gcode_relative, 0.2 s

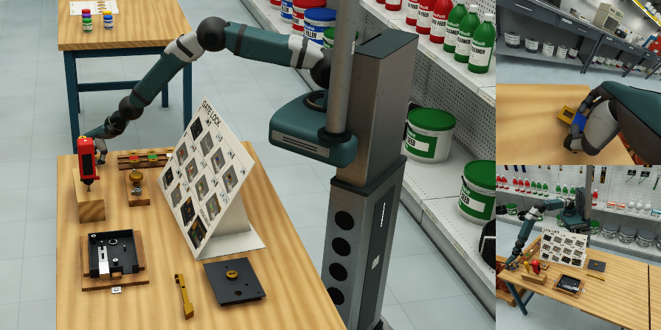R 689 352 7, -3 30 -95, 100 9 0, 14, tips 17 26 107, 18 65 108, 6 44 67. Base. Camera -788 1656 1080, 49 -73 -48, -82 -57 3

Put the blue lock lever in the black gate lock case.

G91 G1 X-0.3 Y1.1 Z14.3 A0.0 B0.0 C0.3 S10.3
